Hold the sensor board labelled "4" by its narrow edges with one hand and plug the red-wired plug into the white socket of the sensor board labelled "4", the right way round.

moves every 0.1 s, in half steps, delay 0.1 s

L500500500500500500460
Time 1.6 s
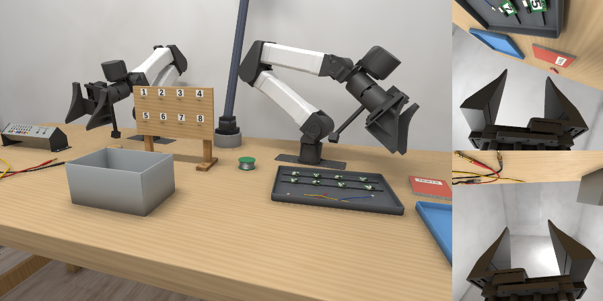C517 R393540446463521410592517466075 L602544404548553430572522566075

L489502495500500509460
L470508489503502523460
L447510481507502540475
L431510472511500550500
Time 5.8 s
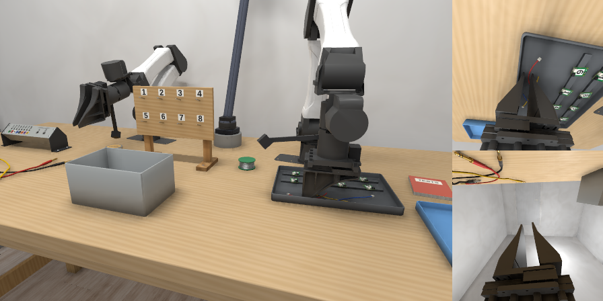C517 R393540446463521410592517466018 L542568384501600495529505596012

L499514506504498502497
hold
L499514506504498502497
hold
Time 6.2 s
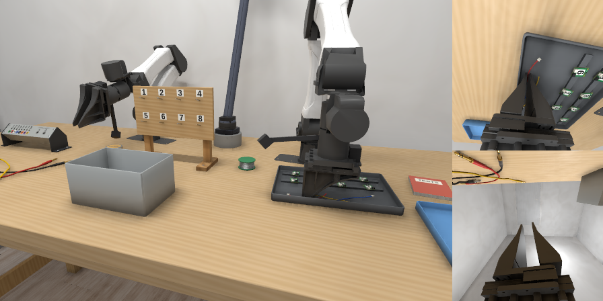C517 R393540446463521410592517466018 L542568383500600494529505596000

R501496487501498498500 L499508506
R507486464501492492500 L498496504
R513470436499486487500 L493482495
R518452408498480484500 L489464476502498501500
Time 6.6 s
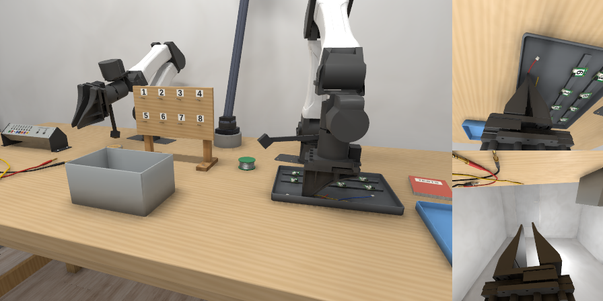C517 R394540442466525409594515469018 L542568384501600496529504596000

R527452396500478480500 L478446456497506503500
R536454396501476478500 L465438450492518508500
R552464400504476476500 L458430460488534512500
R567472405508476475500 L459422480486548518500
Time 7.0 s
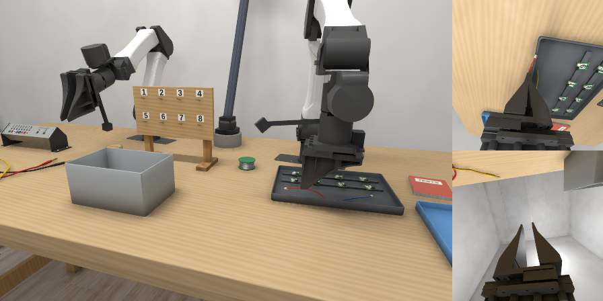C517 R399531423483528405598503483018 L537557376497600492535508593000

R582478416511476474500 L451424492483558519500
R592480424510476476500 L440430494479560519500
R598482429512476477500 L423432491472560519500
R600482430512478477500 L417436490470560520500
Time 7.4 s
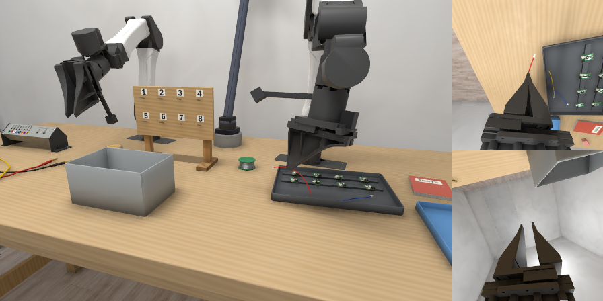C517 R414526407502534406599488497018 L528545374481597485564523573000

R598482434514478478500 L413440489470560520500
R600486439514478478500 L412440486468558519500
R606488441516478479500 L409444485468560519500
R608492446518480479500 L410454485469560517500
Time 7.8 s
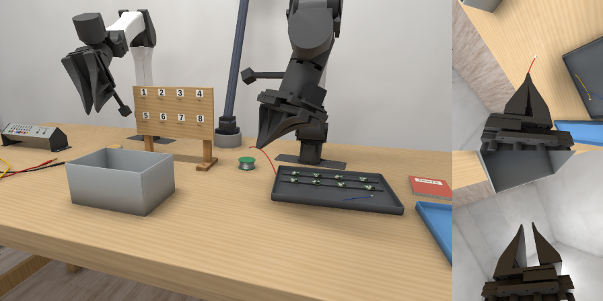C517 R433522394520539410596474510018 L511534373463590478582543537000

R610494456518480479500 L415462485469556515500
R615500467519480480500 L419462487469554515500
R621504476521478481500 L425464487471548516500
R623508483521480483500 L437468490475540513500
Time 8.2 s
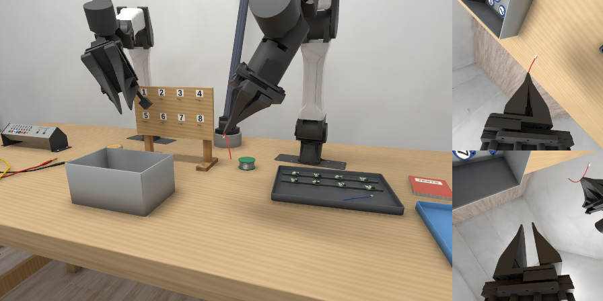C517 R454520386536545418590461518018 L496527371446581478584555496000

R620510491521480483500 L455478494481528509500
R613512495522482485500
R602512496521484487500 L486496496
R583512499517488490500
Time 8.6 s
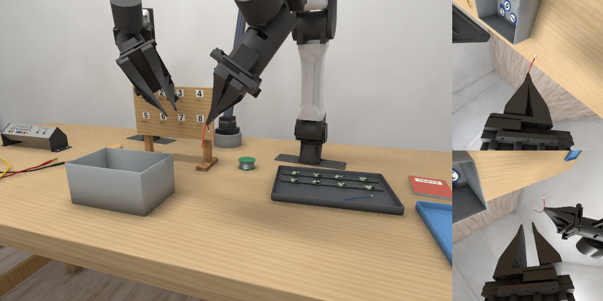C517 R476521384550549429583449524018 L490524370440577478580557479000

R556512500512492492500
R530510502
R516510503505496498500
R508508501
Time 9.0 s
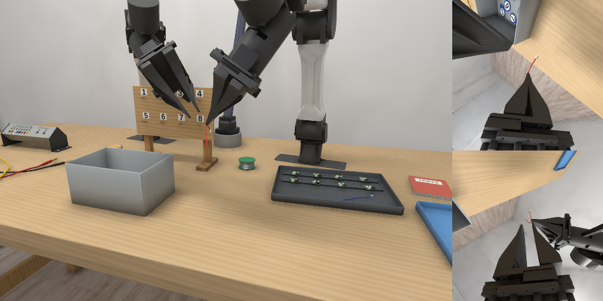C517 R484521384555551434580445525018 L490523370440577478580557479000

hold
R508508501
hold
hold
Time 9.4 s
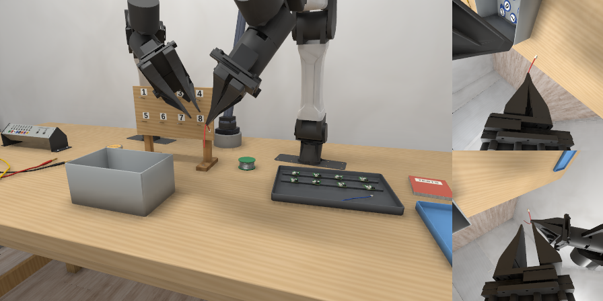C517 R485521384556551434580445525018 L490523370440577478580557479000

hold
hold
hold
hold
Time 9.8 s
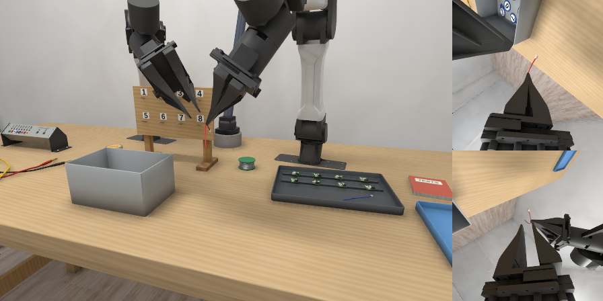C517 R485521384556551434580445525018 L490523370440577478580557479000

R506512492504492500500
R506518485506486502500
R513524480506478502500
R517528477506476501500
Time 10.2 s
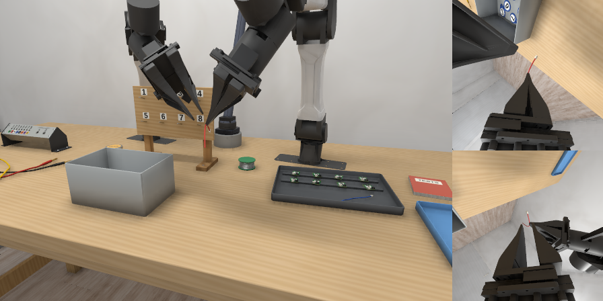C517 R486522382559552438579445529018 L490523370440577478580557479000

R524528475504478500500
R529530482504482500500
R522528484
R515526485506498502500
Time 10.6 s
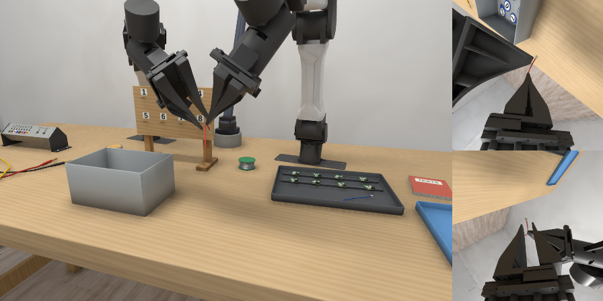C517 R491526378567552447574444538018 L490523370439577478580557479000

R512520492
R510516498504500502500
hold
hold
hold
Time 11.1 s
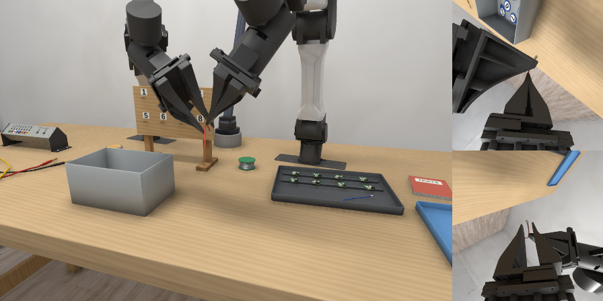C517 R492527376566553447574444537018 L490523370439577478580557479000

hold
hold
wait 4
R504512502497490503500 L496500494504494500500
R503510503489484506500 L500500491507484499500
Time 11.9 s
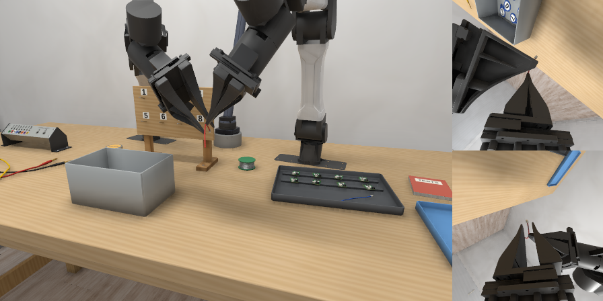C517 R492527376566553447574444537018 L490523370439577478580557479000

R505508504491486505500 L499502493507486499500
R502510501
hold
hold
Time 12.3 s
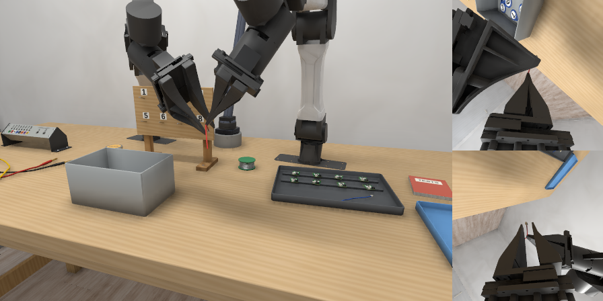C517 R491527376569552449573448545018 L490523369441578477581557487000

hold
hold
hold
hold
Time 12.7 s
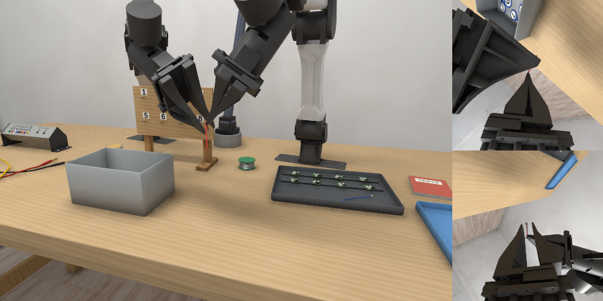C517 R492527376569552449573448545018 L490523369441578477581557487000

hold
R502508501500498500497
hold
R504510502502496501497
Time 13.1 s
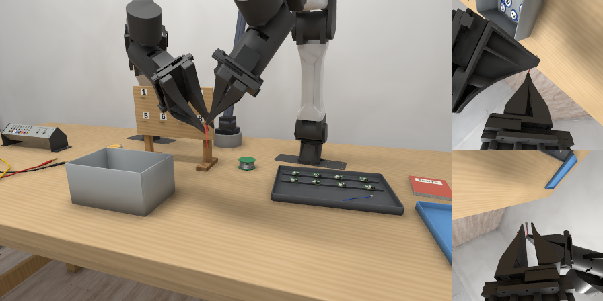C517 R491527376569552449573449545015 L490523369441578477581557487000

R503508503
R506506502500498500497
hold
R500508500500498500497
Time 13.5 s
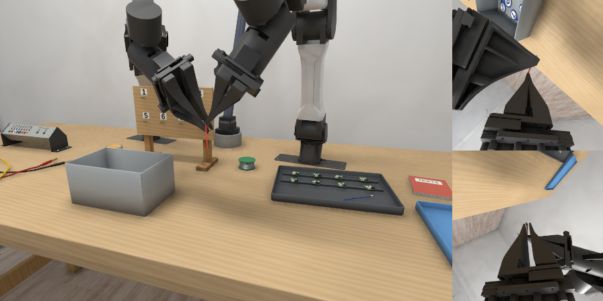C517 R492527376569552449572449546008 L490523369441578477581557487000

hold
hold
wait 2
R502504501502498501496
hold
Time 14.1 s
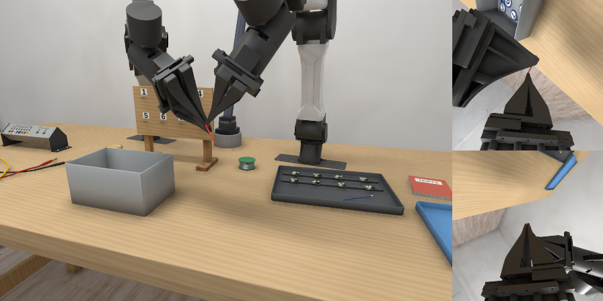C517 R492528376569552449572449546002 L490523369441578477581557487000

hold
R502506501500498500509
hold
hold
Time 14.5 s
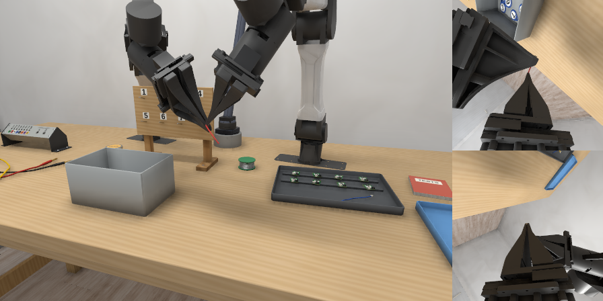C517 R492527376569552449572449546002 L490523369441578477581557487000

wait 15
R502508501500498500512
hold
hold
hold
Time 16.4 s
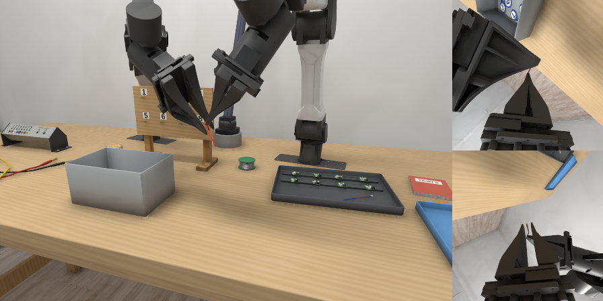C517 R492527376569552449572449546014 L490523369441578477581557487000

hold
hold
hold
hold
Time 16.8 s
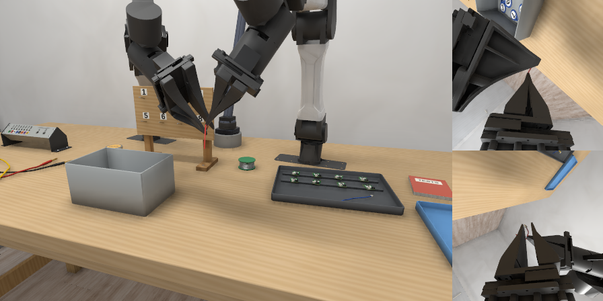C517 R492527376569552450572449546014 L490523369441578477581557487000

hold
hold
hold
hold
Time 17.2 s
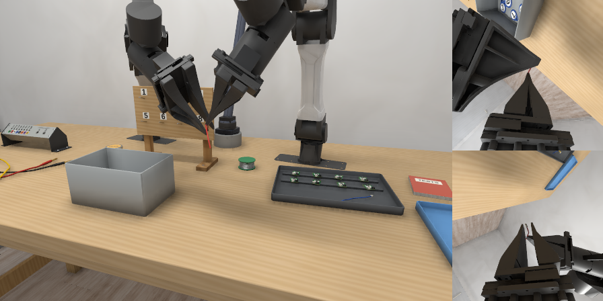C517 R492527376569552450572449546014 L490523369441578477581557487000

hold
hold
hold
L499502497
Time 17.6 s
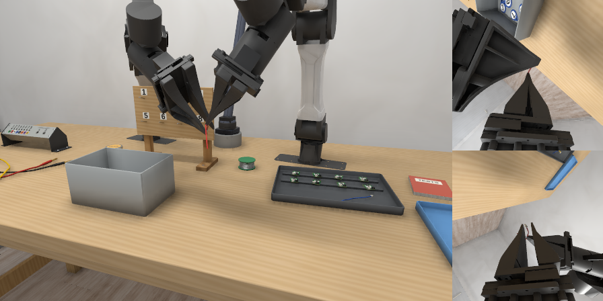C517 R492527376569552450572449546014 L490523369441578477581557487000

hold
hold
R502506501503500499500 L497500503497510501500
R502504501503502499500 L495498507492520503500
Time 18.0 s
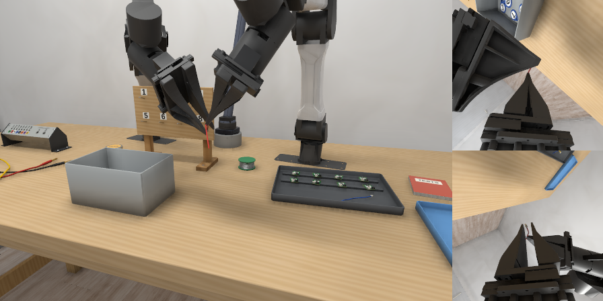C517 R492527376569552450572449546014 L490523369441578477581557487000

R504504502503502499500 L496498505493518501500
R500506500503502499500
hold
hold
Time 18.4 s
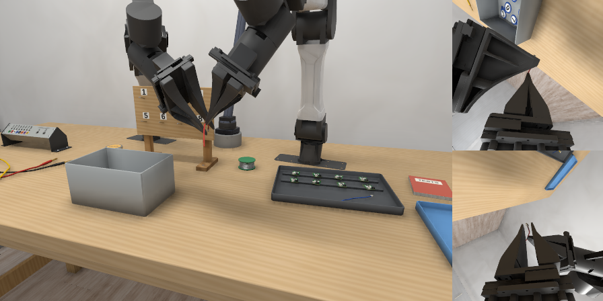C517 R492528376569552450573448545014 L490523371439576479579557477000

hold
hold
hold
hold
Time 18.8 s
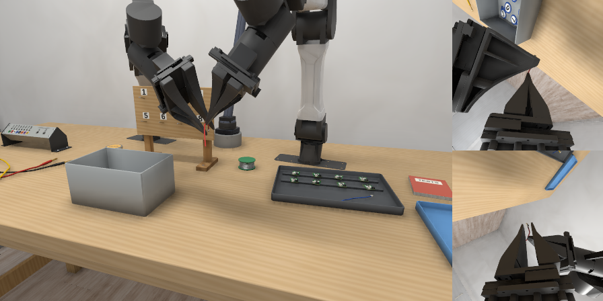C517 R492528376569552450573448545014 L490523370439576479579557477000

hold
hold
hold
R499504497508508497500 L497498501497506501500
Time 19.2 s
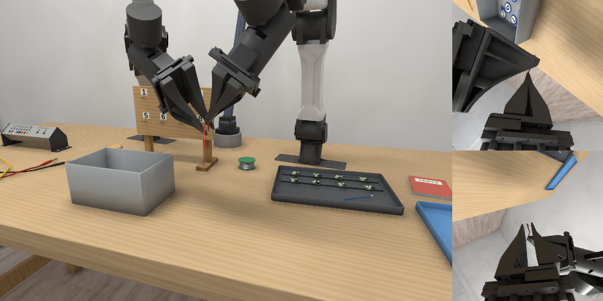C517 R492528376569552450573448545014 L490523370439576479579557477000

R499504497511514494500 L497498501496512500500
hold
R499504497505506498500
hold
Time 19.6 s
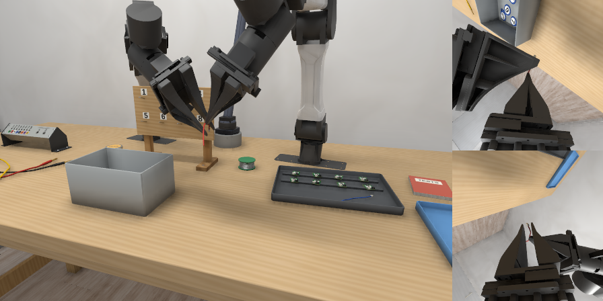C517 R492528376567553449573444538014 L490523371438576480578557473000

L497500501
hold
hold
hold
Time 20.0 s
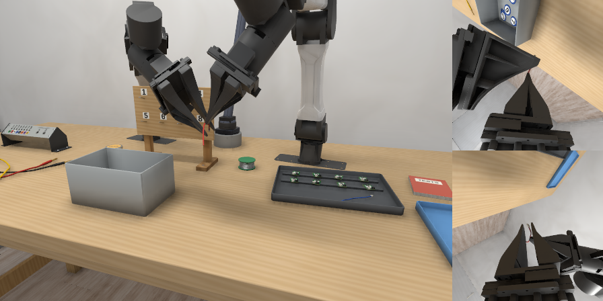C517 R492528376567553449573443538014 L490523371438576480578556473000

hold
hold
R499498497503506499500 L495504502497504497500
R499498497505508498500 L495508502494506493500
L497506501494504493500
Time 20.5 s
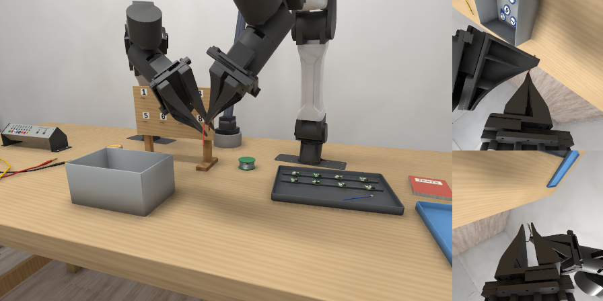C517 R492528376567553448574443536014 L490523371439576480578555472000

L497504501
R501498498
hold
hold
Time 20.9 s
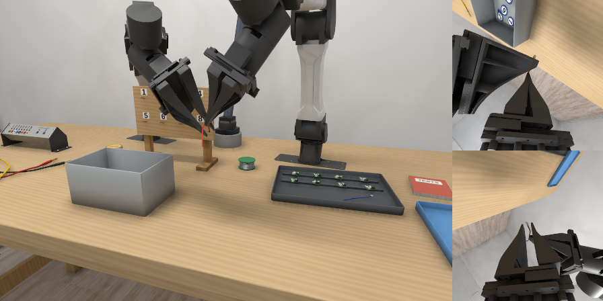C517 R492528376567553448574442535014 L490524371440577479579554470000

hold
hold
hold
hold
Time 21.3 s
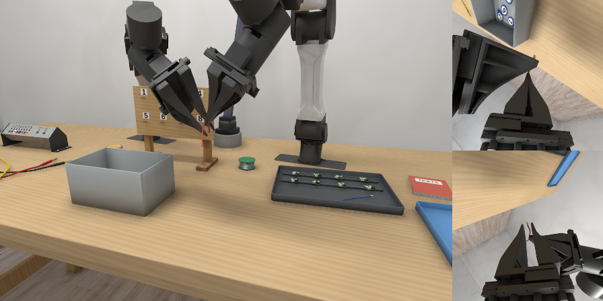C517 R492528376567553448574442535014 L490524371440577479579554470000

R497500497499502502500 L500504496505490498500
R497500497497500503500 L502504490508478497500
L501504492507482499500
hold
hold
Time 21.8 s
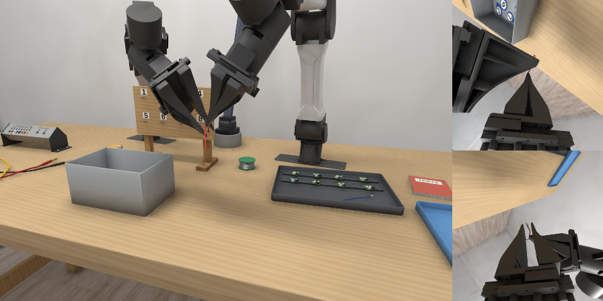C517 R492528376566553448574443535014 L490524370442578477582554480000

hold
hold
R499500497
hold
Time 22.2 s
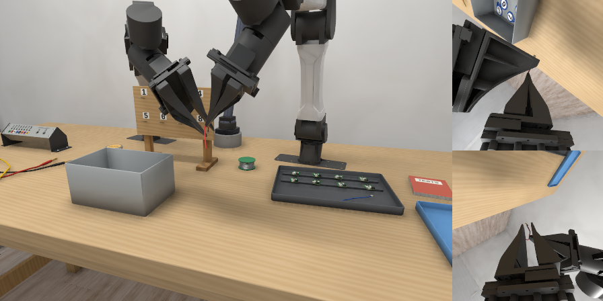C517 R491528376566553448574443535014 L490524370442578477582554480000

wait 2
R498500499 L497502501500502500500
R500500500497498501500 L496500505499506502500
L497500503499506502500
hold
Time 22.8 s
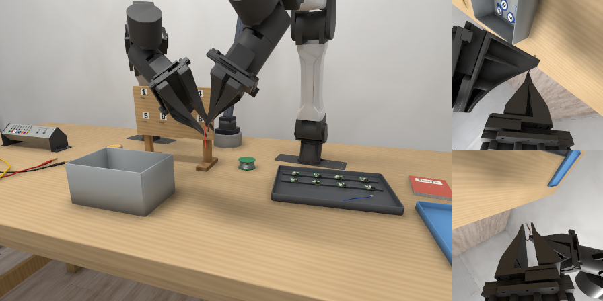C517 R491528376566553448574443536014 L490524370442578478581554478000

hold
hold
hold
hold
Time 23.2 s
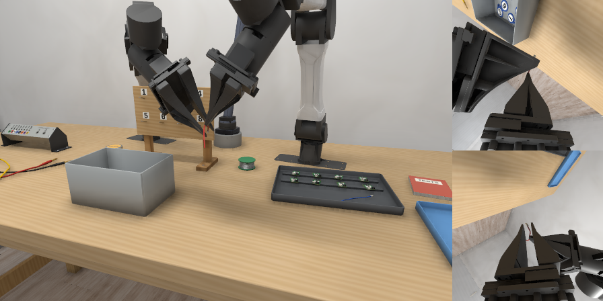C517 R491528376566553448574443536014 L490524370441578478581554478000

hold
hold
hold
R503496503501500498500 L500504500494508498500
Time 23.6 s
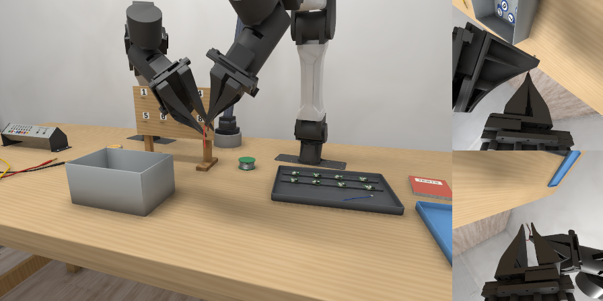C517 R491528376566553448574443536014 L490524370441578478581554478000

R507496505504498495500 L503504499493512497500
R505496504 L503504497493508497500
hold
R502498501501500498500 L501502498498502499500
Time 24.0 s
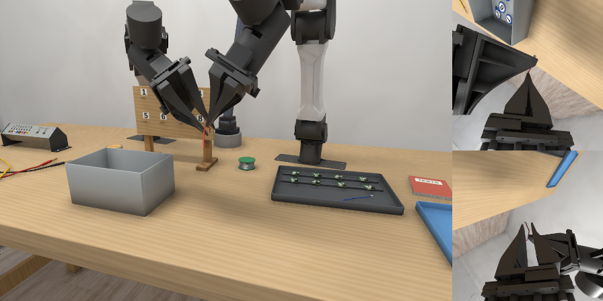C517 R492528377568553449573441535014 L490524370442578477581552472000

hold
hold
hold
hold
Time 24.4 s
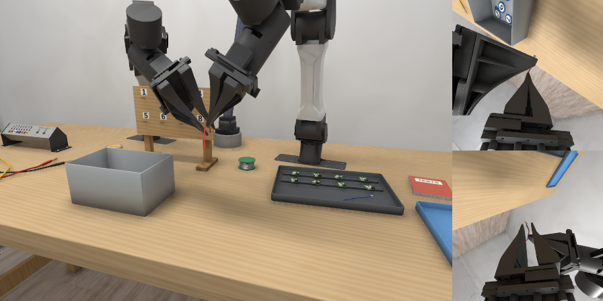C517 R492528377568553449573441535014 L491524370442578477581552472000

hold
hold
hold
R500500500497498501500 L497500501500502500500
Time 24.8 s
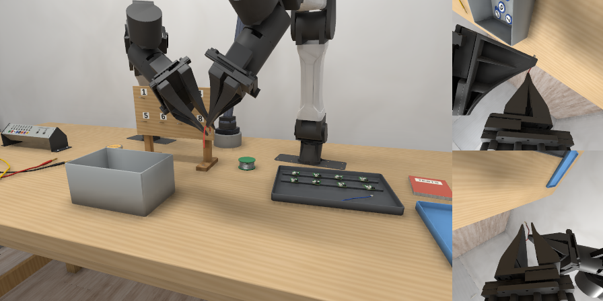C517 R492528377567553449573441535014 L491524370442578477581552472000

R499502497494496504500 L497500503501502503500
L497500503
hold
hold
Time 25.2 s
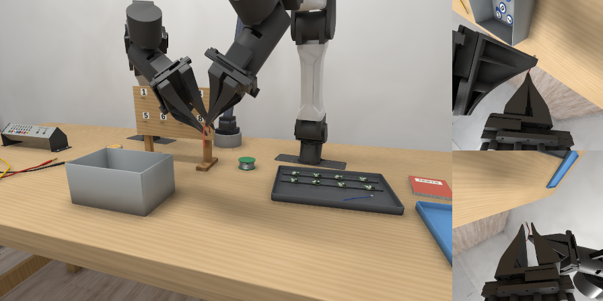C517 R492528376567553449573443538014 L490524370441578478580553472000

hold
hold
hold
hold
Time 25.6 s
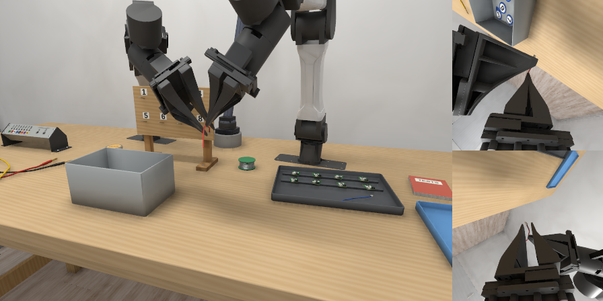C517 R492528376567553449573443538014 L490524370441578478580553472000

hold
hold
hold
R499500497497500501497
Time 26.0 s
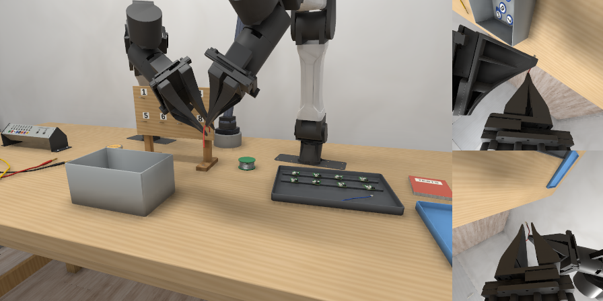C517 R492528376567553449573443538014 L490524370441578478580553472000

R499500497497500501496
hold
R501502498499500502497
hold
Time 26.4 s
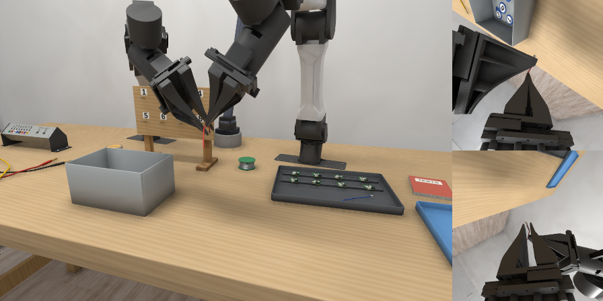C517 R492528376567553449573443538005 L490524370441578478580553472000

R499500497497500501497
hold
hold
hold
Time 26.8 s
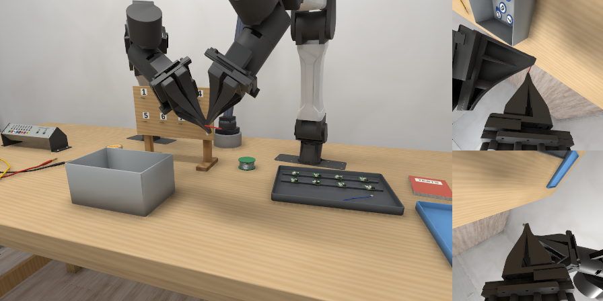C517 R492528377567553449573443538000 L490524370441578478580553472000

hold
R499500497
hold
hold
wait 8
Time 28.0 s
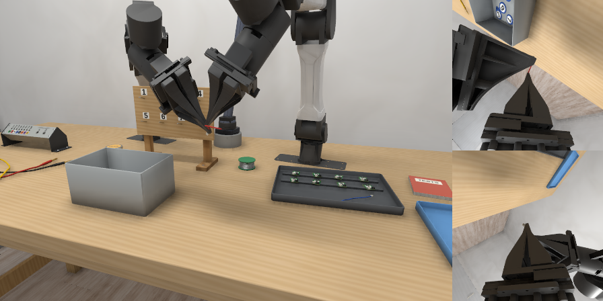C517 R492528376567553449573443538000 L490524370441578478580553472000

hold
hold
hold
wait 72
R498500499497500501508
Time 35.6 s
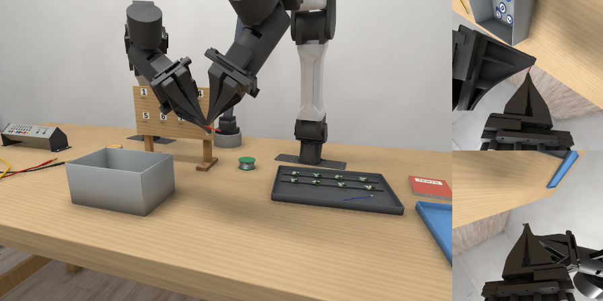C517 R492528376567553449573443538000 L490524370441578478580553472000

R495496502
R491494507498500499500
R486486512
R486480513
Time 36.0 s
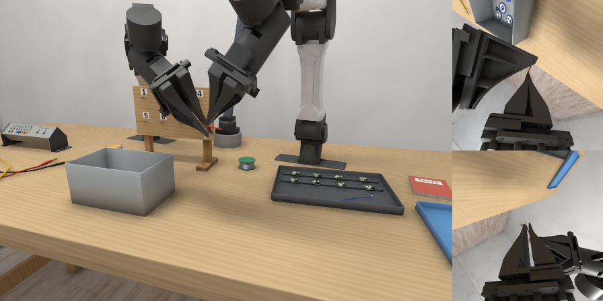C517 R491529376567553448574443537006 L490524370441578478580553472000

R487478514
R490480513500498500500
hold
hold
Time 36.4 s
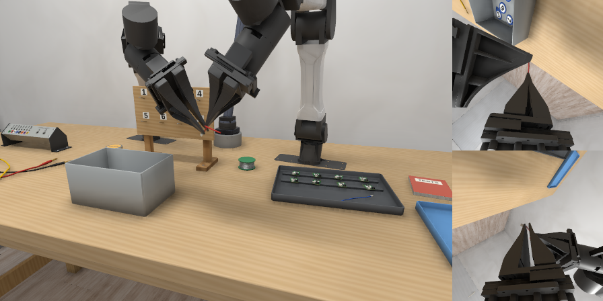C517 R489528377567553448574443537006 L490524370441578478580553472000

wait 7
R493480512
R489478515
R487478516
R486480518500498500500
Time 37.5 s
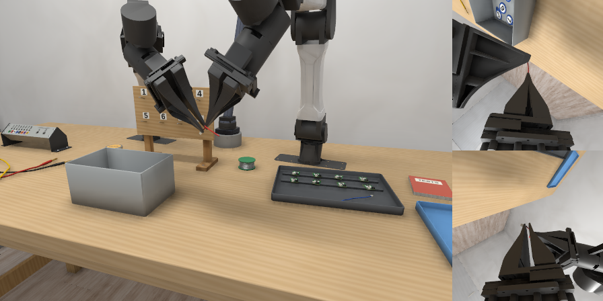C517 R488527378567553448574443537006 L490524370441578478580553472000

R488482519
R488486519
R488486517
R488486517
